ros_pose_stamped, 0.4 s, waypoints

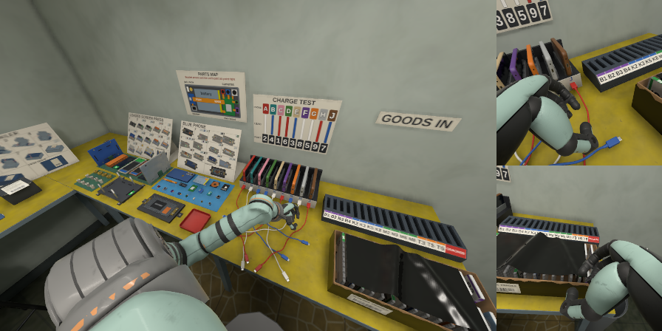R 381 -286 1014, 2 57 -82, 100 -3 0, 14, tips 14 21 91, 14 58 92, 6 37 62. L 455 187 913, 18 -54 -82, -95 -31 0, 13, tips 14 -21 90, 14 -57 92, 5 -37 62. Base. Head 43 35. Camera 84 59 1462, 56 56 -61, 69 -73 -4
right_pose: {position: {x: 0.3812, y: -0.2856, z: 1.0138}, orientation: {x: -0.686, y: -0.664, z: -0.215, w: 0.208}}
right_gripper: {position: 0.0135}
right_thumb: {thumb_x: 0.0143, thumb_y: 0.0212, thumb_z: 0.0909}
right_index: {index_x: 0.0141, index_y: 0.0577, index_z: 0.0917}
right_middle: {middle_x: 0.0056, middle_y: 0.0369, middle_z: 0.0622}
left_pose: {position: {x: 0.4549, y: 0.1866, z: 0.9129}, orientation: {x: 0.773, y: -0.559, z: 0.243, w: 0.176}}
left_gripper: {position: 0.0129}
left_thumb: {thumb_x: 0.0143, thumb_y: -0.0213, thumb_z: 0.0903}
left_index: {index_x: 0.0142, index_y: -0.0572, index_z: 0.0916}
left_middle: {middle_x: 0.0054, middle_y: -0.0365, middle_z: 0.0620}
base: {forward: 0.0000, left: 0.0000, turn_left: 0.000}
head: {pan: 0.758, tilt: 0.618}

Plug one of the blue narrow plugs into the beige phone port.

right_pose: {position: {x: 0.3809, y: -0.2852, z: 1.0141}, orientation: {x: -0.686, y: -0.664, z: -0.215, w: 0.208}}
right_thumb: {thumb_x: 0.0143, thumb_y: 0.0213, thumb_z: 0.0909}
right_index: {index_x: 0.0141, index_y: 0.0584, index_z: 0.0917}
right_middle: {middle_x: 0.0056, middle_y: 0.0369, middle_z: 0.0623}
left_pose: {position: {x: 0.4547, y: 0.1852, z: 0.8530}, orientation: {x: 0.773, y: -0.559, z: 0.244, w: 0.176}}
left_gripper: {position: 0.0068}
left_thumb: {thumb_x: 0.0143, thumb_y: -0.0228, thumb_z: 0.0902}
left_index: {index_x: 0.0139, index_y: -0.0560, index_z: 0.0909}
left_middle: {middle_x: 0.0054, middle_y: -0.0365, middle_z: 0.0627}
